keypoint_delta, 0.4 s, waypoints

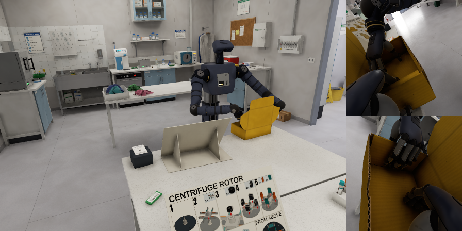R 542 710 1534, 2 100 6, 98 -1 -21, 83, tips 15 -2 125, 21 95 125, 4 95 124, -13 97 121, -27 94 107. L 676 700 1609, -23 97 7, 89 19 41, 8, tips 15 -38 122, 21 -61 124, 4 -61 125, -12 -65 121, -27 -64 109. Base. Camera 726, -2 34 94, 100 5 0

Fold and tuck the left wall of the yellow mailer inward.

R498513500502498502493501504t500501500i500500500m500500501r500500500l500502499 L516501505463492484478490491t503474488i499513496m500509497r500504499l500503500 B500500500
